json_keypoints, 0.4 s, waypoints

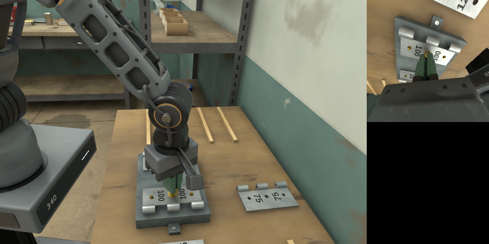R 451 -15 927, 1 0 -100, -74 -67 -1, 3. Base. Camera 506 -398 1319, -8 85 -52, 99 11 3
{"arm": {"points": [449.5, -14.9, 1047.1, 459.4, -7.2, 927.2, 442.2, -22.7, 927.1]}, "base": [0.0, 0.0, 0.000]}

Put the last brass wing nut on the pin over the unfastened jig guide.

{"arm": {"points": [450.5, -16.2, 1044.6, 473.4, 4.0, 924.8, 428.3, -35.8, 924.5]}}
